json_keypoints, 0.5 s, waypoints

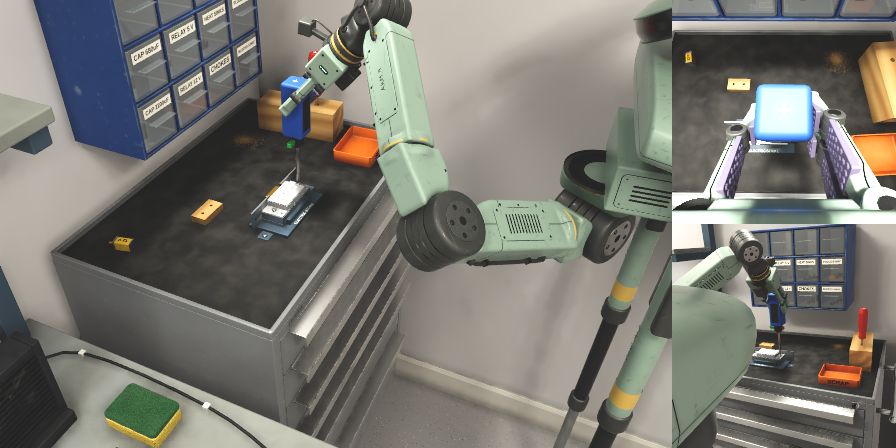R 768 7 218, 65 -5 -76, -9 -100 -1, 41. Base. Camera 347 948 734, 27 -74 -61, -94 -34 0
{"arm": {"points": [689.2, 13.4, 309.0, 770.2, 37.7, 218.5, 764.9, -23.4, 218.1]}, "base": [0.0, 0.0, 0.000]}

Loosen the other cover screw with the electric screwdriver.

{"arm": {"points": [693.5, 13.5, 302.0, 771.9, 32.8, 209.5, 767.5, -18.9, 209.5]}, "base": [0.0, 0.1, 0.000]}
